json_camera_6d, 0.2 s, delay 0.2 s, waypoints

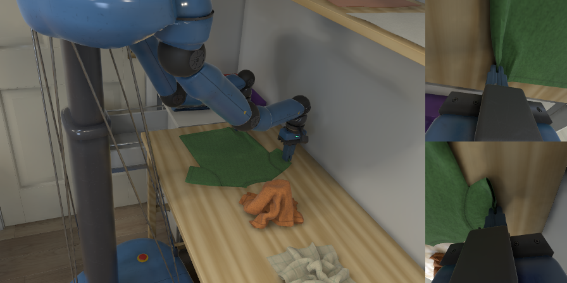R 290 60 1605, -12 86 50, 90 -13 42, 4. L 107 -62 1778, -12 86 50, -90 12 -42, 4. Base. Camera 1665, 7 -85 -52
{"right": {"position": [0.290, 0.060, 1.605], "rotation": [-0.421, -0.502, 0.755, 0.900, -0.125, 0.418], "gripper": 0.004}, "left": {"position": [0.107, -0.062, 1.778], "rotation": [0.422, 0.503, -0.754, -0.899, 0.122, -0.421], "gripper": 0.004}, "base": [0.000, 0.000, 0.000]}

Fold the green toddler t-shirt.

{"right": {"position": [0.283, 0.038, 1.587], "rotation": [-0.421, -0.504, 0.754, 0.906, -0.207, 0.368], "gripper": 0.006}, "left": {"position": [0.104, -0.069, 1.772], "rotation": [0.422, 0.501, -0.755, -0.906, 0.208, -0.368], "gripper": 0.000}, "base": [-0.001, 0.000, 0.000]}
